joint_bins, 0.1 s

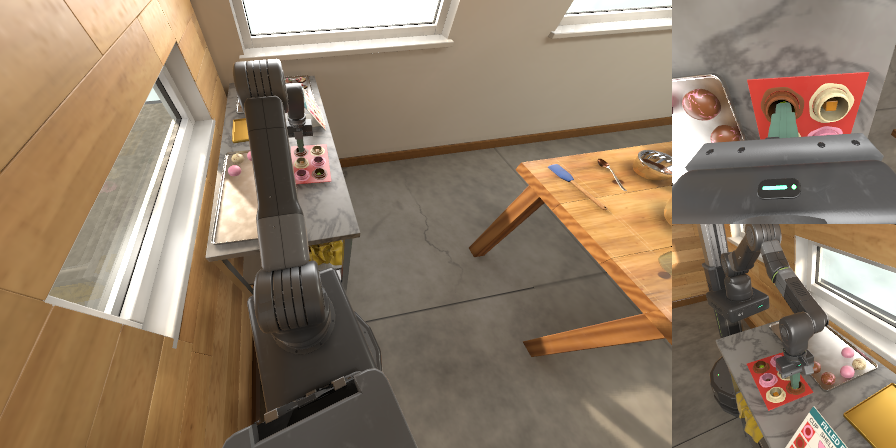R joints 11 69 43 0 68 3, 736 -198 38, 0 0 -100, -24 -97 0, 0. Torso joints 462. Base. Camera -101 -27 692, 52 -21 -83, -37 -93 0

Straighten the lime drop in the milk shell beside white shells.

128 128 128 128 128 128 0 128 128 128 128
